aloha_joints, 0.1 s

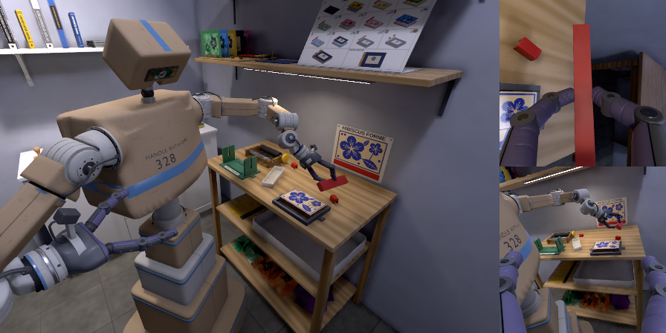R joints -9 57 54 115 -84 60 158, 263 -320 335, 20 98 -7, 95 -21 -24, 126, tips 0 -74 146, 0 74 147. L joints 85 41 -88 98 -57 -48 -60, 591 281 147, 77 8 -64, 63 -25 73, 12, tips 0 15 144, 0 -13 145. Torso joints 498. Base. Camera 597 -592 634, -33 82 -46, 93 37 -1
[1.482, 0.712, -1.536, 1.716, -0.997, -0.837, -1.049, 0.10, 0.000, 0.015, 0.144, 0.000, -0.013, 0.145, -0.150, 1.001, 0.936, 2.012, -1.464, 1.044, 2.750, 1.00, 0.000, -0.074, 0.146, 0.000, 0.074, 0.147, 0.498, 0.000, 0.000, 0.000]

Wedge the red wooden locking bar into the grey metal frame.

[1.493, 0.720, -1.558, 1.740, -0.985, -0.820, -1.136, 0.00, 0.000, -0.014, 0.127, 0.000, 0.029, 0.116, -0.150, 1.001, 0.937, 2.012, -1.465, 1.044, 2.750, 1.00, 0.000, -0.074, 0.146, 0.000, 0.074, 0.147, 0.498, 0.000, 0.000, 0.000]
